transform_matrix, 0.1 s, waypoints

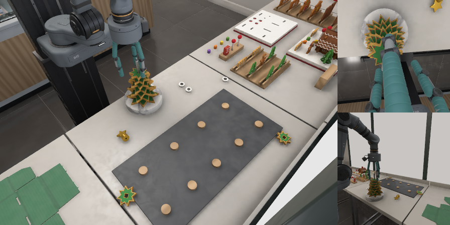R 467 58 179, 0 0 -100, 63 -77 0, 75. Base. Camera 1048 -294 725, -48 42 -77, 69 72 -3
matrix: 0.773 0.634 -0.005 0.467 0.634 -0.773 -0.003 0.058 -0.005 -0.001 -1.000 0.179; gripper: 0.075
base: 0.000 0.000 0.000

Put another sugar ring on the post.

matrix: 0.774 0.633 0.001 0.470 0.633 -0.774 -0.004 0.069 -0.002 0.004 -1.000 0.249; gripper: 0.040
base: 0.000 -0.001 0.000
